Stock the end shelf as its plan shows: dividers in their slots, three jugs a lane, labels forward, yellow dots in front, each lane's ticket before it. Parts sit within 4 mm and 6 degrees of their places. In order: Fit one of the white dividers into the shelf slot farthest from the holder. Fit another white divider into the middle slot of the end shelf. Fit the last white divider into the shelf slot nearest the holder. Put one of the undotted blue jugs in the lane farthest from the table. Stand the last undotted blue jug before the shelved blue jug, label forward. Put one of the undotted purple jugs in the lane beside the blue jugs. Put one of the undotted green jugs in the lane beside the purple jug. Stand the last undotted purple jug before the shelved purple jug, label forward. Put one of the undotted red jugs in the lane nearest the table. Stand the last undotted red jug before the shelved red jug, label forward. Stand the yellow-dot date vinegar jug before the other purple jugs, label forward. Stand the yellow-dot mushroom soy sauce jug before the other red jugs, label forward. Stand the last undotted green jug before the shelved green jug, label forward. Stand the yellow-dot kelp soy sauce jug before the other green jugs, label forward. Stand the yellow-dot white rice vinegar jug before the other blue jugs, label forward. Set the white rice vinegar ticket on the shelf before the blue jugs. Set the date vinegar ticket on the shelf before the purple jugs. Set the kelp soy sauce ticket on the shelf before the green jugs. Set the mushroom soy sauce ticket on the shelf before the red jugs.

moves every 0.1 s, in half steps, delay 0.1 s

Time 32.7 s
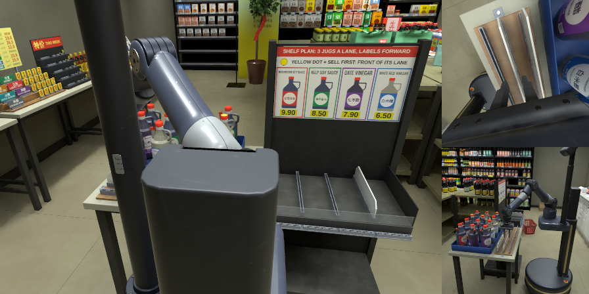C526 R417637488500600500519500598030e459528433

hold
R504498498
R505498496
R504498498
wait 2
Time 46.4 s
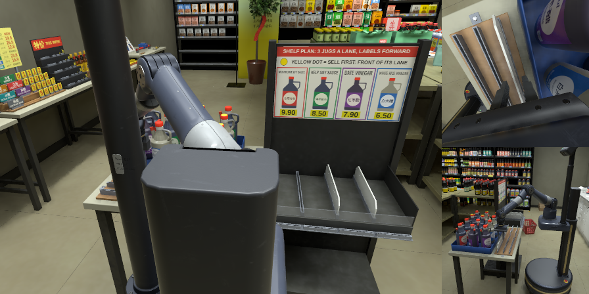C526 R419645501500600500519500598030e459541442

R501506498502498501500
hold
hold
hold
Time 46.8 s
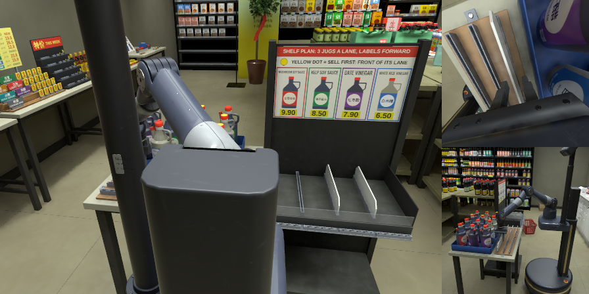C526 R419647501500600500518500598030e459541442

R501498498500500500470
hold
hold
hold
hold
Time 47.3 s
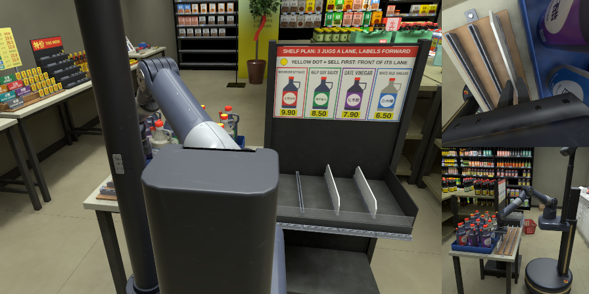C526 R419647501500600500518500598004e459541442

hold
R501482498
R501452498
R512424487
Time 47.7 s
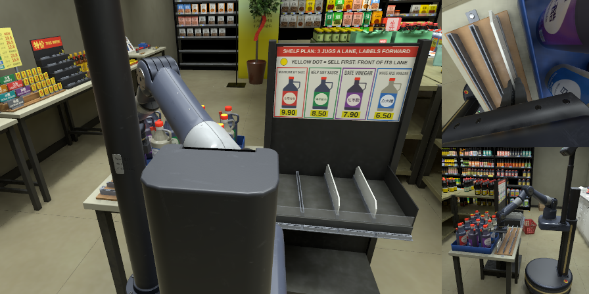C526 R419642501500600500518500598003e460539441

R531412464
R554416440
R570434420
R587454418498510499500
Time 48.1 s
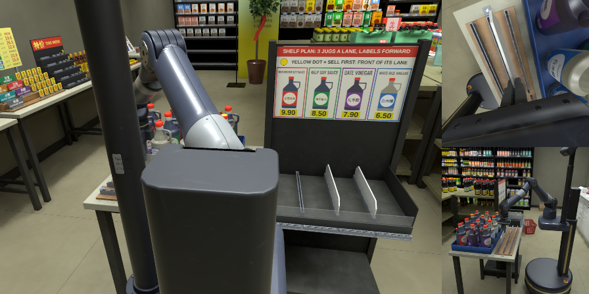C526 R429626490499600501518499598003e468519431

R601464425498524499500
R614472439498536499500
R623482456498544499500
R630490471500550500500
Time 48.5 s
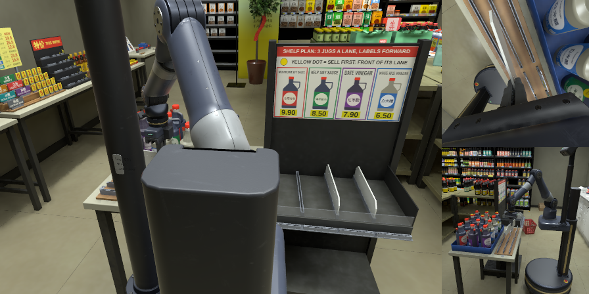C526 R453620477500600500541500591003e481504421

R631496479500552500500
R633498483498556499500
R631498486498558499500
R633498488500560497500
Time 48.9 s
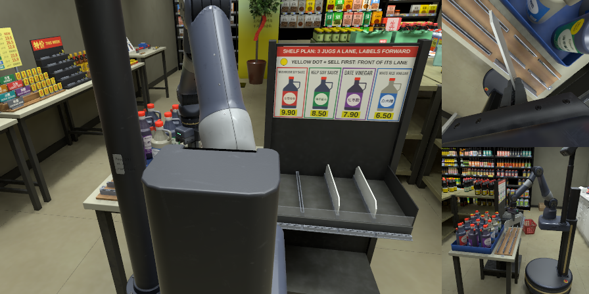C526 R481619473499600500574500567003e495499417

R633500488501560498500
R633500488501558498500
R634500486498558499500
R634500489498556499500
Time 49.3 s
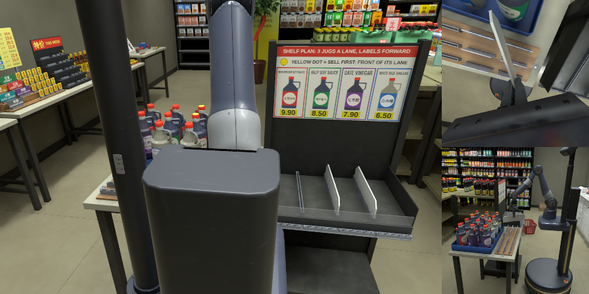C526 R510620470500600500596500529003e507497415

R634504493500554500500
R630512498501548498500
R631520506500544497500
R629532517498536499500
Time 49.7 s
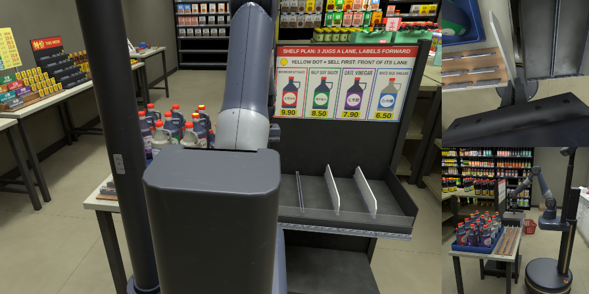C526 R538622470500600500600500492003e520500417

R623542525500522500500
R612546530501510498500
R598544529
R578538525
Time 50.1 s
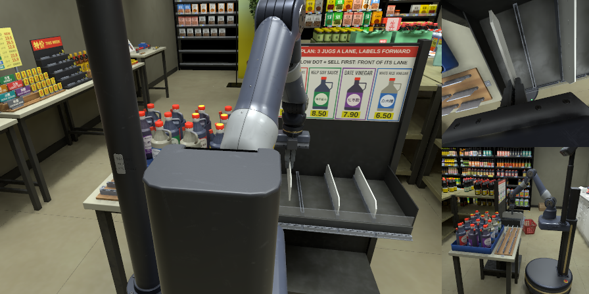C526 R562631475499600499598500482003e534510426

R557528520
R535516513
hold
R503500500
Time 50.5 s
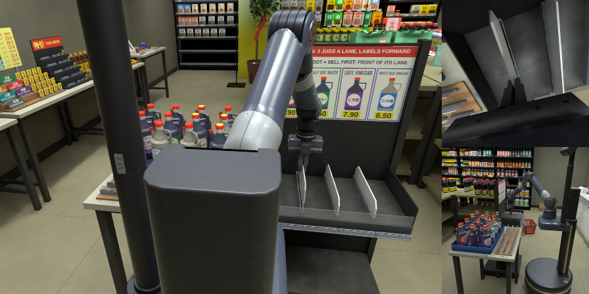C526 R570635478500600500598500482003e540515429

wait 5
R497500500
hold
hold
hold
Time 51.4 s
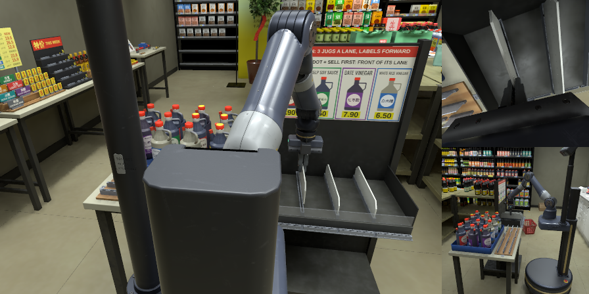C526 R570636479500600500598500482003e540516429

R502512507
R504526515
R502532511
R500528503
R500526500
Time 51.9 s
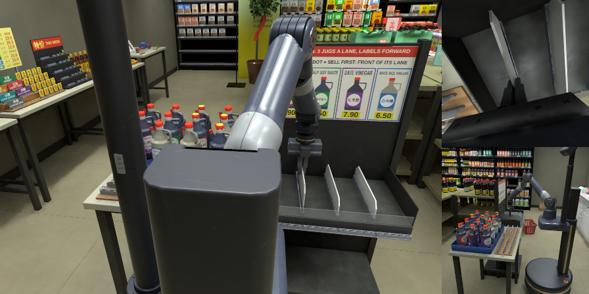C526 R571641481500600500598500482003e542520433

R500528497
R500528497
R500526497
R498516499500502500500
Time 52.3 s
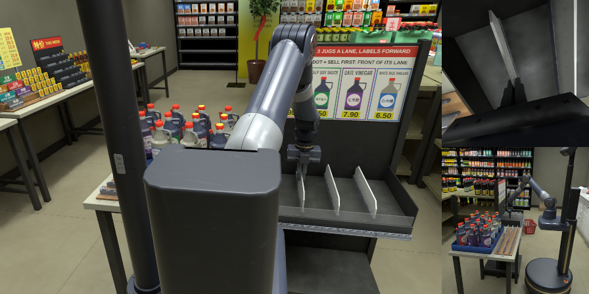C526 R571648481500600500598500482003e543524435

hold
hold
R500498497
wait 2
R501498498500500500540
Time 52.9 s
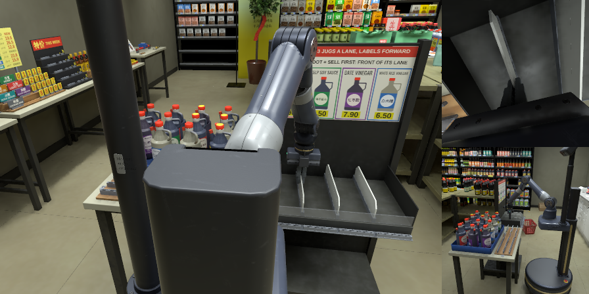C526 R571649481500600500598500482003e543524436

R501498498500500500540
R498498499500500500540
R498500499500500500539
hold
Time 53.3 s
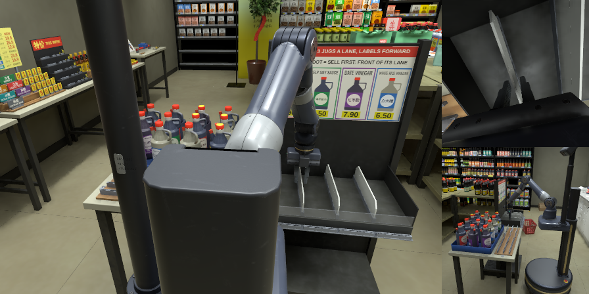C526 R571649481500600500598500482031e543525436

hold
hold
hold
hold
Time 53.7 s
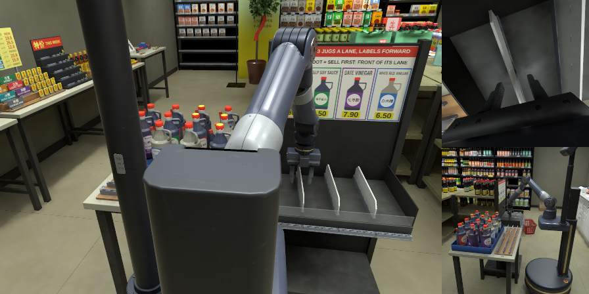C526 R571649481500600500598500482052e543525436

hold
R500482497
R500456497
R480436503500502500500
R447430511503504500500
R418438517503504500500
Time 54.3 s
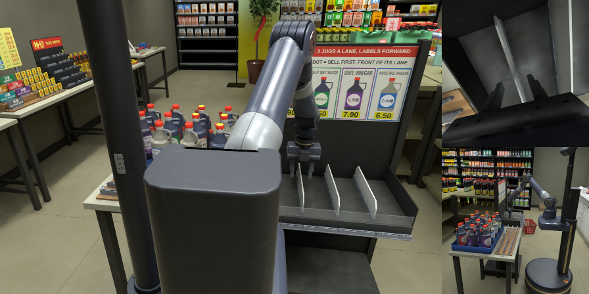C526 R568639482500600500598500481052e538517431

R396452521503504500500
R386462524503504500500
R385466525506506499500
R385468525506506499500
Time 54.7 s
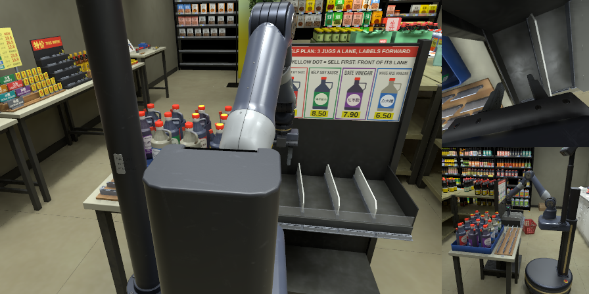C526 R545629487501600503597499477052e523509429

R386468524506506499500
R386468524506508499500
R385466525507508500500
R385466525507506500500
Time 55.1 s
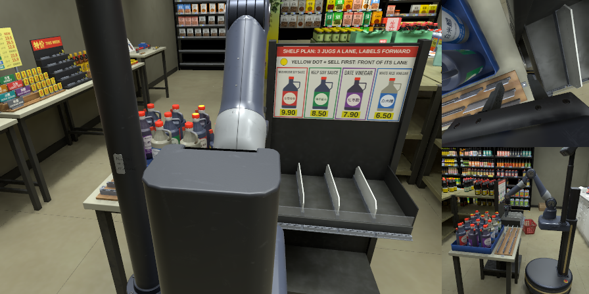C526 R520623492503600507596499472052e510505427

R385466525506506499500
R385466525506508499500
R387466526506508499500
R385466525506508499500
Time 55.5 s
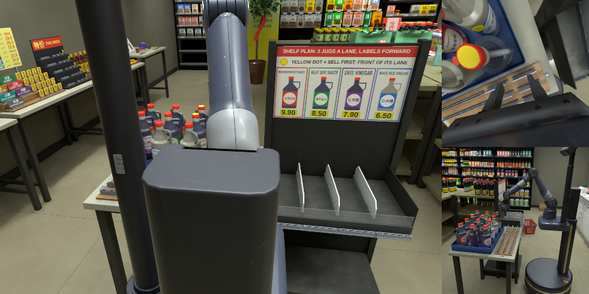C526 R494615498505599511594499467052e498504426

R385468525506506499500
R388468525507506500500
R388466525506506499500
R386466524504506501500
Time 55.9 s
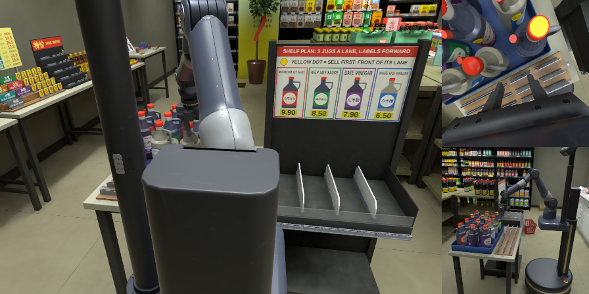C526 R469608504507599515592500462052e486507427

R388468525504506501500
R396470524506504499500
R410472519504504498500
R428476514
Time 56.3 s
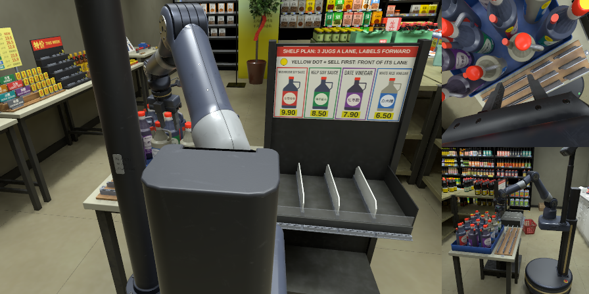C526 R445602509508598518591500458052e475513429

R447484511502502501500
R468490506
hold
R501496498
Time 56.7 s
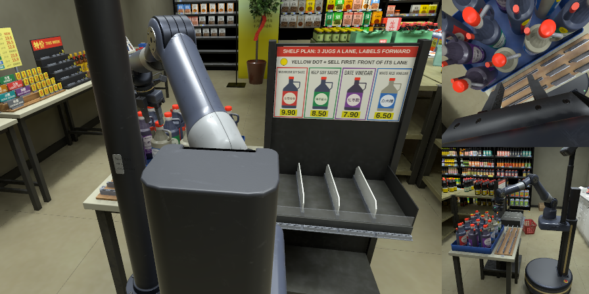C526 R434599512509598518590500457052e471517431

hold
hold
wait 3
R504498498
hold
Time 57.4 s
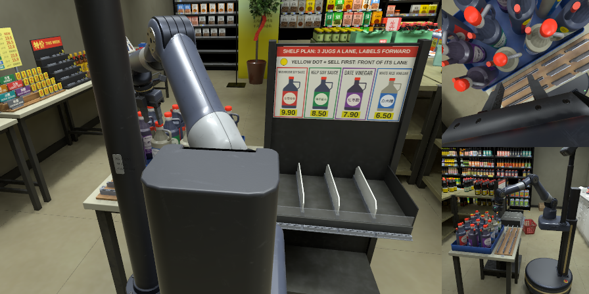C526 R435599512508598518590500457052e471517431

hold
hold
B505500500
B516501499
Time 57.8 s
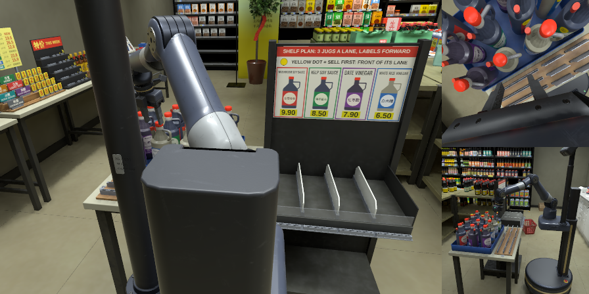C526 R435598512509598518590500457052e471517432

R503498500 B529502498
B535503497
B530502498
B515501499
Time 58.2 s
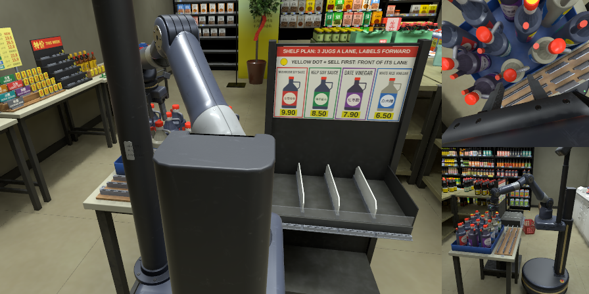C526 R437599526509598518590500456052e473516445

hold
hold
hold
hold
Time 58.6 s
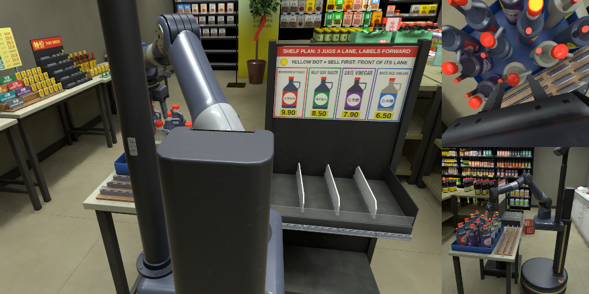C526 R437598526509598518590500456052e473516445

hold
R501498498
hold
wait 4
R496518499
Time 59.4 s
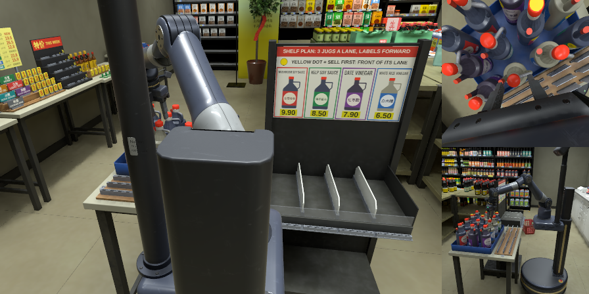C526 R437599526509598518590500456052e473517445

R490540500
R494548501
R502540504
R505522504
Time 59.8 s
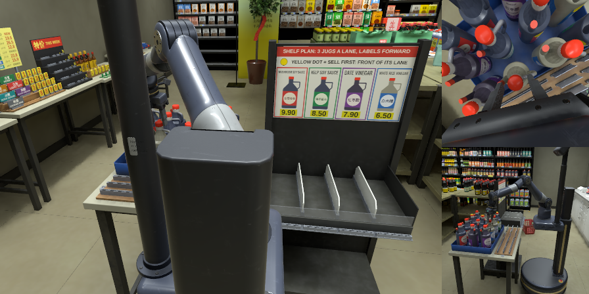C526 R436607527509598518590500456052e471520448

hold
hold
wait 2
R502498497500498500460
R502498497500498500460
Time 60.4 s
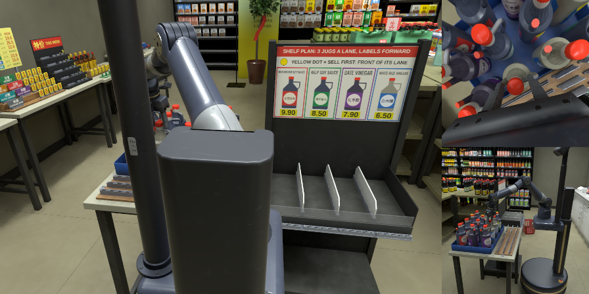C526 R436609527509598518590500456052e471521448

R501498498500500500460
R501498498500500500460
R501498498500500500467
hold
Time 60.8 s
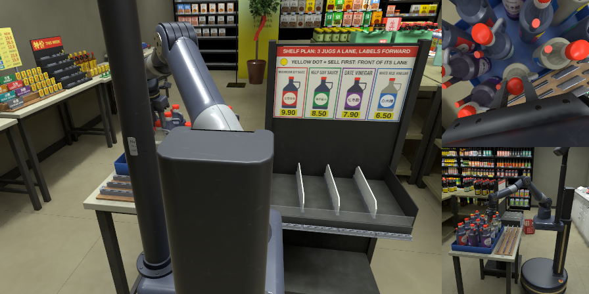C526 R436609527509598518590500457030e471521448

R502492497
R502466497
R502432497
R501394496
R506376482
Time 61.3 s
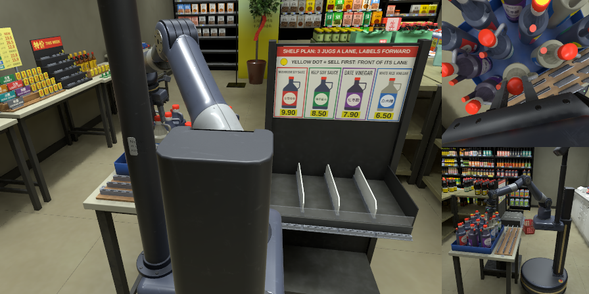C526 R436597527509598517590499457030e473517446

R520406443504498501500
R537452401
R559482385498496499500
R575490394497496500500
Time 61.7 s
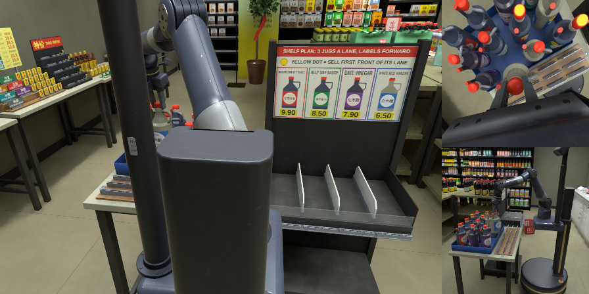C526 R444585509508598519591500459030e481501429

R596494416500496500500
R614492435498496499500
R626492453498496499500
R627494464
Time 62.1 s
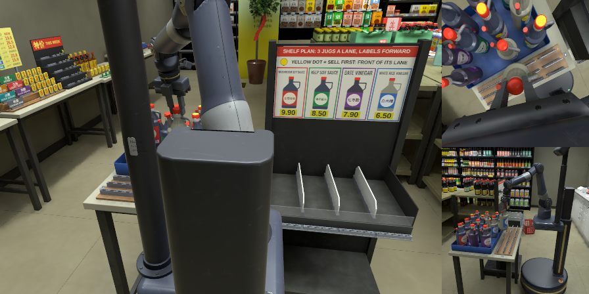C526 R467585495507598519592501462030e495492414

R630492471500496500500
R630492474498496499500
R631492476498496499500
R630494478501496498500
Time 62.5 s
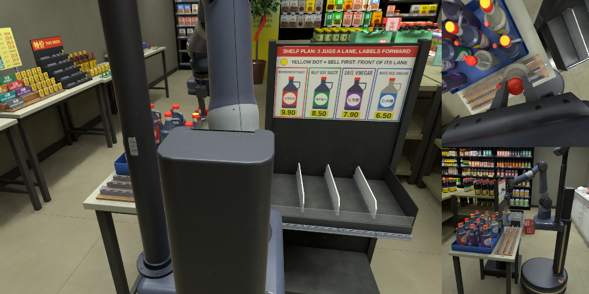C526 R495585489507598519593500464030e504489404

R631494476501496498500
R632492475498494499500
R630492478
R631494479500496500500
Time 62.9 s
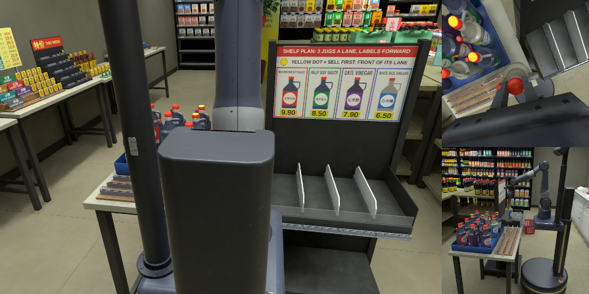C526 R523585484506598519595500468030e508488399

R632494478501494498500
R630492478
R630492478500496500500
R632494478500494500500
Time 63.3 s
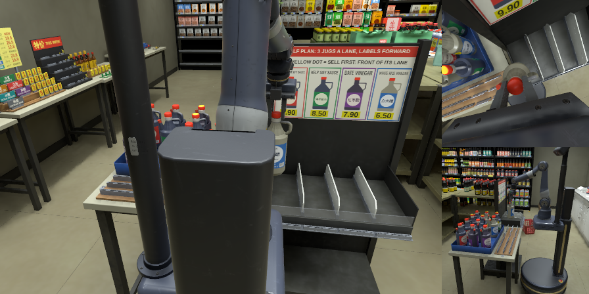C526 R551585479505598519596500471030e514488401

R634494479
R631494479501496498500
R631494479500494500500
R630494478
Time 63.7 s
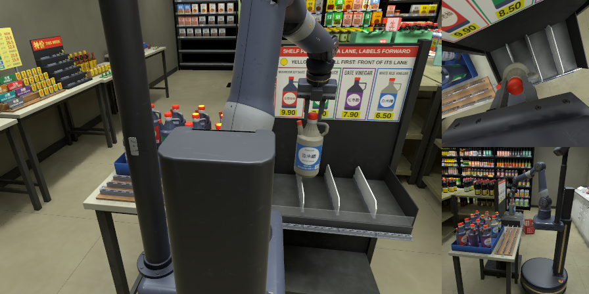C526 R580585474504598520597501476030e525491407

R632494478501496498500
R630494481501496498500
R629496490501496498500
R630498501
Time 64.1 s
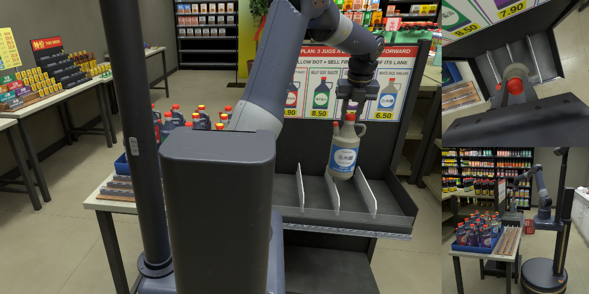C526 R608585470504598520598501479030e542498412

R627500519501498498500
R620502535501496498500
R602506547
R581504552501498498500
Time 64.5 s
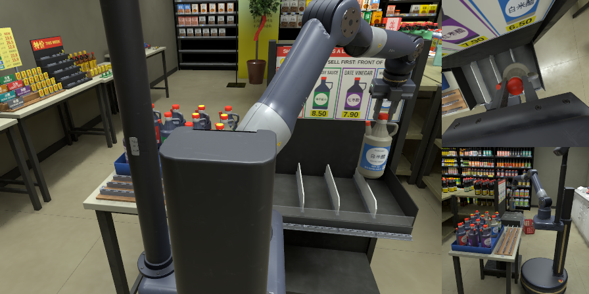C526 R634587477503598520598500481030e561514421

R556500548
R535498538
R516494519
R504492505
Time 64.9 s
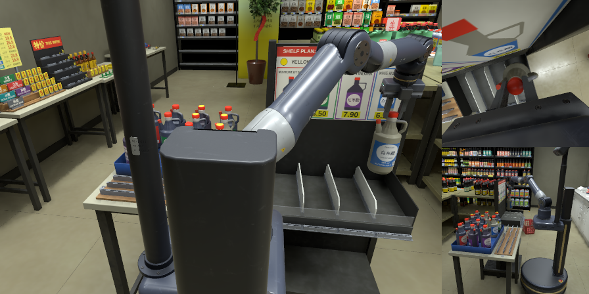C526 R643588485504598520598500482030e570527427

hold
hold
hold
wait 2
R494490495
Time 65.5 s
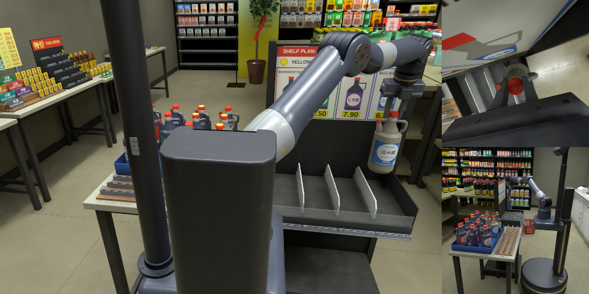C526 R644588485504598520598500481030e570527427

R492490497
hold
R497492498
hold
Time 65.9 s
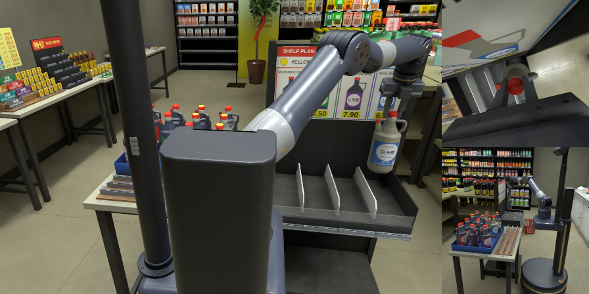C526 R643588485504598520598500481030e570526427

hold
R496504505
R498522516501498498500
R499538522
R499542514
